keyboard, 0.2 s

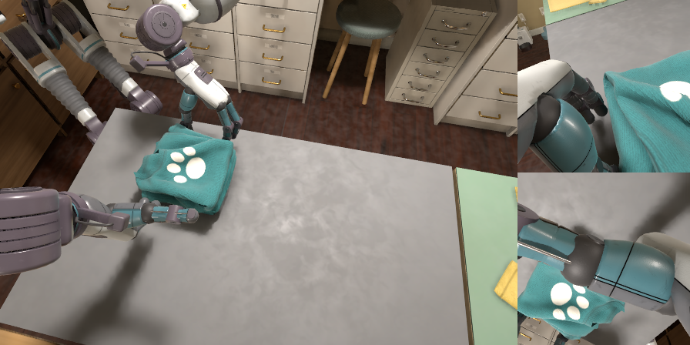R -210 522 283, 20 34 92, -8 94 -33, 109, tips 154 1 39, 30 130 153, 6 130 155. L -125 639 477, -10 94 -32, -97 -2 26, 73, tips 21 -11 153, 30 -105 154, 6 -105 154. Base. Camera 694, 0 87 50, 100 0 0

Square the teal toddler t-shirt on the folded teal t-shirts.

L> a4 s1
